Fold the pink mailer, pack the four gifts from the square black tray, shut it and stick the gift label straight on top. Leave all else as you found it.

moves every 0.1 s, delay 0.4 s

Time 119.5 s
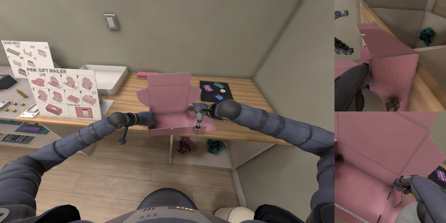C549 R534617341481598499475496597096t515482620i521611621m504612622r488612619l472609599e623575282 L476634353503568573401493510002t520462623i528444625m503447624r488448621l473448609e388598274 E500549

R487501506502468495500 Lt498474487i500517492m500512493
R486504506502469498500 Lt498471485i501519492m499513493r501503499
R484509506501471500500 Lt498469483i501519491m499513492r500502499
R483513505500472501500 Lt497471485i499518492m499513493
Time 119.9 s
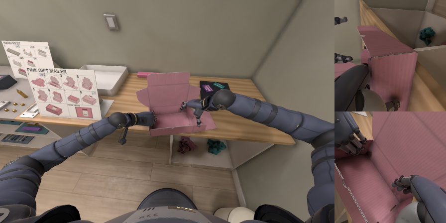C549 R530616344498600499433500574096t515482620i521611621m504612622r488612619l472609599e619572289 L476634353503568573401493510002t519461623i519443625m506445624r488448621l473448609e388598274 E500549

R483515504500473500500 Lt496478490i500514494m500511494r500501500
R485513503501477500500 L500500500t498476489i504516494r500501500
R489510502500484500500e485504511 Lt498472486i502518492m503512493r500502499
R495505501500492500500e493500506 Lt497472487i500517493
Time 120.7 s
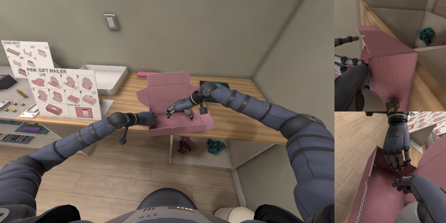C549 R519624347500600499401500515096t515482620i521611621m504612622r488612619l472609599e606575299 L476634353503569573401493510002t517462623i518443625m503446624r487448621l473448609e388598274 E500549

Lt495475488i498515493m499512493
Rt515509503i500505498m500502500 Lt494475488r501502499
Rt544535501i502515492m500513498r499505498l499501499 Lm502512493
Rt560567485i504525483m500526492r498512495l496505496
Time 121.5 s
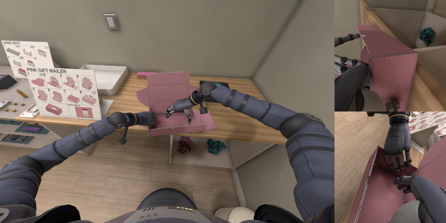C549 R519624347500600500401500515096t558513621i523626613m504626620r487618617l471611597e606575299 L476634353503569573401493510002t517462623i520443625m504446624r488448621l473448609e388598274 E500549

Rm500504496r499505495
R500501500t495503499r500504496l499502497 Lt494478490i500513495r500501500
R501508497500498500500t498501500l500502498 Lt493479491i500512495
R503517494500497500500r500502499l500500499
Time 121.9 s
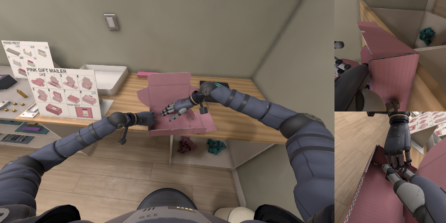C549 R519624347500600500401500515032t563599576i527642599m504651604r483639603l462619590e606575299 L476634353503568573401493510002t517462623i520443625m504446624r488447621l473448609e388598274 E500549

R505524493500496500500r500502499
R504526493500496500500
R501525495500497500500l500500499
R496523497500498500500r500501499l499503496
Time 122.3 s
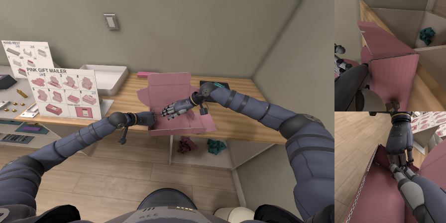C549 R519627346500600500401500512030t556604575i527643597m504654602r483644598l461621587e607577299 L476634353503568573401493510003t517463623i520443625m504446624r488447622l473448609e388598274 E500549

R485521499r500501498
R475519500
R472515501
R475509501r500501498e482503510
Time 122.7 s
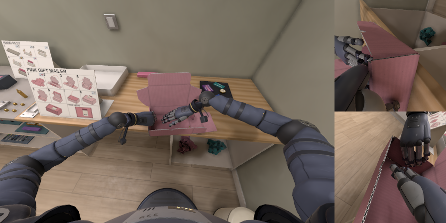C549 R520638344500600499400500508030t556604575i527643597m504654602r483645597l461619590e606582297 L476634353503568573401493510003t517463623i520444625m504446624r488447622l473448609e388598274 E500549

R479505501
R483503501
R490505500r499502497
R496508500
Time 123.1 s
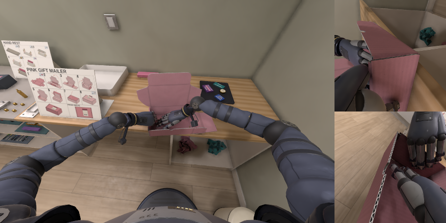C549 R509645344500600499400500507030t556604575i527643597m504654602r483643600l461620589e597586301 L476634353503568573401493510003t517463623i520444625m504446624r488447622l473448609e388598274 E500549

R500511499 Lt493474488i500513495m501513492r500502499
R501514499 Lt494470485i500514494m501513491r500503499
R501513499r500502497 Lt495466482i500515493m499514491
Rm500497503r499502497 Li499514494m498513492
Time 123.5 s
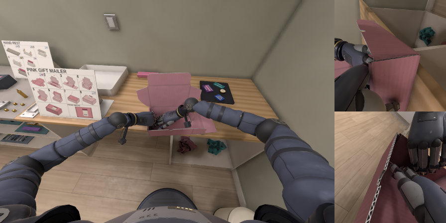C549 R504646345499600500400499508030t556604575i527643597m504654602r483643601l461620589e594587303 L475634353503568573401493510003t517464624i520444625m504447624r488447621l473448609e388598274 E500549

Rm500496505 Lt497466482m503514491
Lt496467483m500513492r501503499
Ri499499501r499501498 Lt498474488i500512495m498511493r500502499
Rm499494507r499501497 Lt498490496i500505498m502505497r500501500
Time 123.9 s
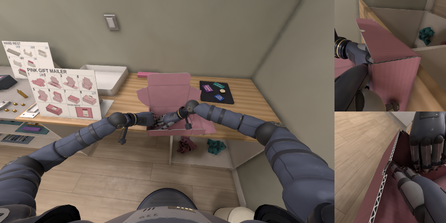C549 R504648346496600501400496508031t556604575i527644596m505656598r483645598l461620589e594589301 L475634353502568573401493510003t516464624i522445625m505447623r488448621l473448609e388598274 E500549

Rr499501497 L502496501t501501500i500499500m504500500r500499500l500499500
Rm499493508r499501497 L502495500500500499500t500501500i500498500m504498500r500498500l500498500
Ri500499502r498502496 L501493500499500499500t499502500i500496500m502496500r500496500l500496500
Rm500492509r498502495 L500486500493499498500t499502499i500495500m502495500r500495500l500495500
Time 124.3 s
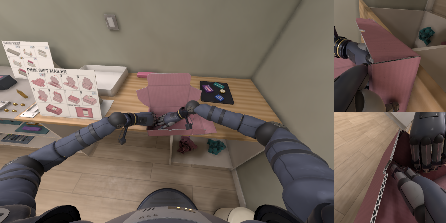C549 R504648345495600501400495508031t556604575i527644596m505656598r483645597l461620589e594589301 L475634353502569573401493510003t515465624i521445625m503447623r487448621l473448609e388598274 E500549

Rr499503494 L500477500487498497500t499509499i500488500m500487501r500486500l499487501
Ri501500500m500491510r499504493 L500472500482498496500t499512500i500488501m500487502l499483501
Ri500499500m500490511r499504492 L499471499480498495500t499509500i500490501m498489502r500490500
Ri500499500r500503495 L496477500483498496500t500503500m498494501r500492500l500491500
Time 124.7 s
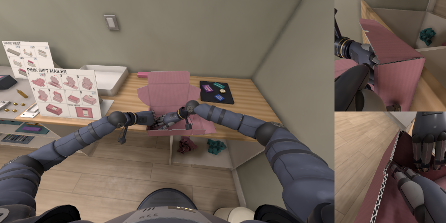C549 R504648346495600501400495508031t556604575i527644597m504656598r482645597l460620589e594589301 L475631353503571570401495510012t516469624i521441624m507443623r488445621l473444609e387597276 E500549

Ri500499501m500489512r501501499 L493485501488498499500i500498500m498497500
Ri500499502m500488512r501500500 L488492502492498502500m498498500
Ri500498503m500488513 L484496502495498504500
Ri500498502m500487513r500499501 L487498502497498503500
